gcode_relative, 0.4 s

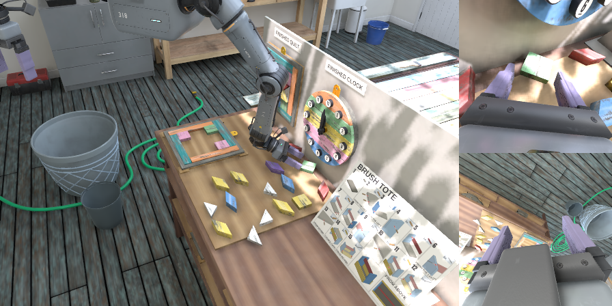R 529 -77 635, 0 0 -100, 0 -100 0, 94. L -137 569 44, -11 90 -42, 98 16 7, 72. Base. Camera 1057 757 1034, -71 -31 -63, -41 91 1

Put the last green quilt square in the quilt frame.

T2 G91 G1 X-1.1 Y14.0 Z-6.5
